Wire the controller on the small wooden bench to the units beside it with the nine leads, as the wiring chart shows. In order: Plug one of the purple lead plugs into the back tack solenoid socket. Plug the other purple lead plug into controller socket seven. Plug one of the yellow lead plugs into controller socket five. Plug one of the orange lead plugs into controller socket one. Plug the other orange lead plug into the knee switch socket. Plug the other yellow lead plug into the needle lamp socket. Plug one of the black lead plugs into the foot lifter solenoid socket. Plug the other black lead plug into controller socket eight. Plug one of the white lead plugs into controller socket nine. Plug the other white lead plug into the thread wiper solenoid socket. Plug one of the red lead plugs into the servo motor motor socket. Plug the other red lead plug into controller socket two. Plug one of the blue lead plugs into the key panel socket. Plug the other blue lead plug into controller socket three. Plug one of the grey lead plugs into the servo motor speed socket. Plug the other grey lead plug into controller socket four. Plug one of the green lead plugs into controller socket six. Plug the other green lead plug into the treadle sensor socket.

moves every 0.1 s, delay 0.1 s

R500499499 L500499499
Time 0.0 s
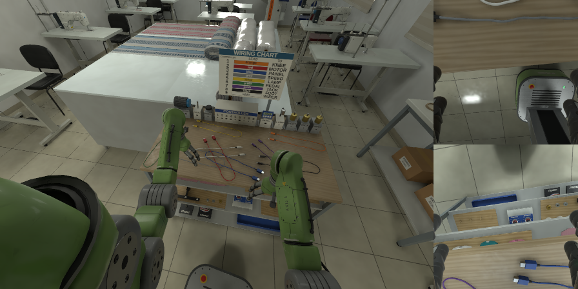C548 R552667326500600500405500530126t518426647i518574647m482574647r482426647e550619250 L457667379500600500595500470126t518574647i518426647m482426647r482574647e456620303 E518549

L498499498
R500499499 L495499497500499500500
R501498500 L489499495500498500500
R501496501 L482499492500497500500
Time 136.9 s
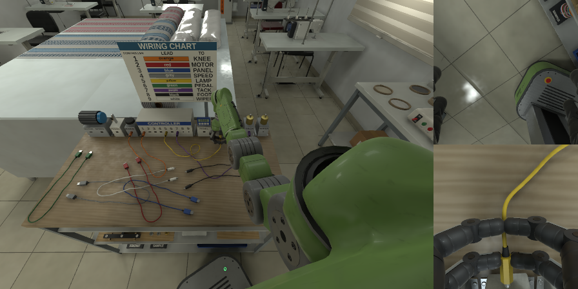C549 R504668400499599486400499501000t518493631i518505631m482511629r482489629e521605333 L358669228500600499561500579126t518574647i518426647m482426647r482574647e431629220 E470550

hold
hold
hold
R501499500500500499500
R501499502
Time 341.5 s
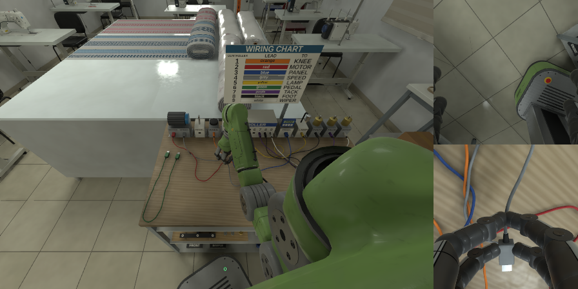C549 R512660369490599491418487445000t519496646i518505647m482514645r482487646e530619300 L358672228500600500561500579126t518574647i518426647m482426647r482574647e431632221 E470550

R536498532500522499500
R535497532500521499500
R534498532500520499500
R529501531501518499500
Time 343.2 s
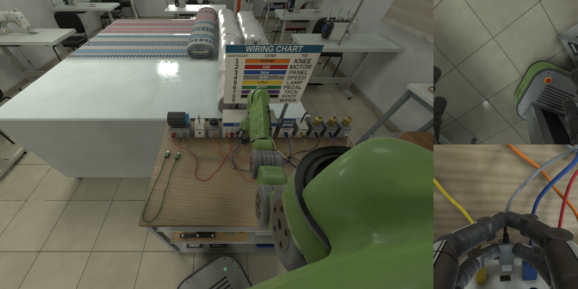C549 R536666402489599495401489495000t519496646i518505647m482514645r482487646e539615328 L358672228500600499561500579126t518574647i518426647m482426647r482574647e431632220 E470550

hold
hold
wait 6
R501499500
R502499502501499500500
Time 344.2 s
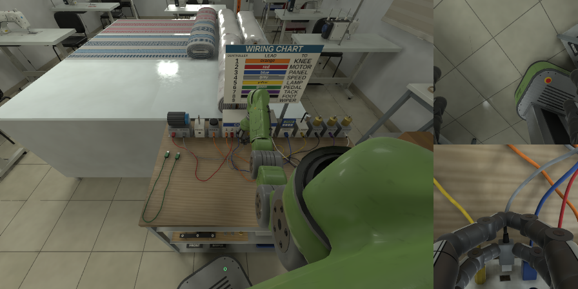C549 R536666402489599495401489495000t519496646i518505647m482514645r482487646e539615328 L358672228500600499561501579126t518574647i518426647m482426647r482574647e431632220 E470550

R502499504
R501499505
R501500506
R500500506
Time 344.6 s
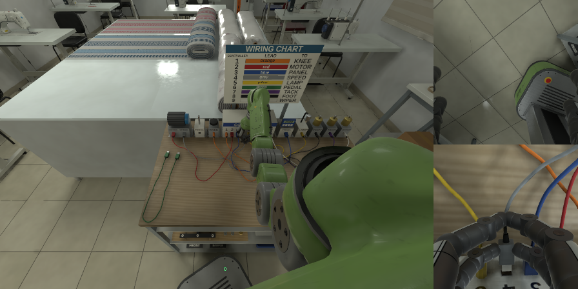C549 R537666404489599496401489494000t519496646i518505647m482514645r482487646e539614330 L358672228500600499561500579126t518574647i518426647m482426647r482574647e431632220 E470550

R500499506
R501500508501500500500
R501501507501501500500
R500500509502502500500
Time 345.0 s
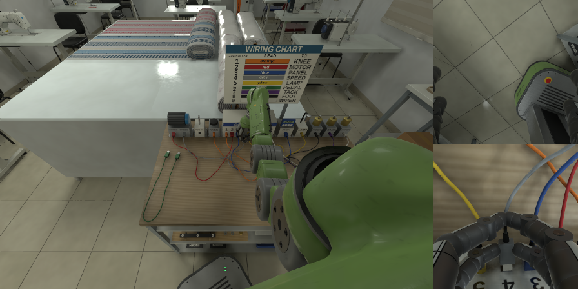C549 R536666407489599496401489495000t519496646i518505647m482514645r482487645e539612333 L358672229500600500561500579126t518574647i518426647m482426647r482574647e431632222 E470550

R500500512
R500501512501501500500
R500500511
R501500511
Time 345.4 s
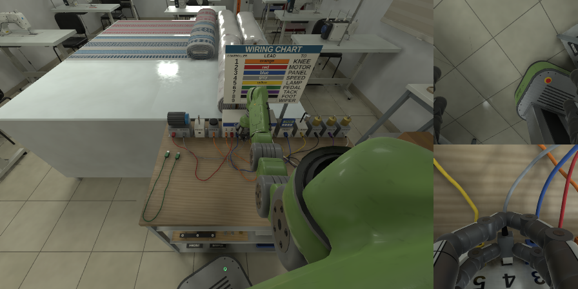C549 R536666409489599497401489497000t519496646i518505647m482514645r482487645e539611335 L357672229500600500561500579126t518574647i518426647m482426647r482574647e431632222 E470550

R501501512
R500502510m500471481r500530480
Rm500474483r500528482
hold
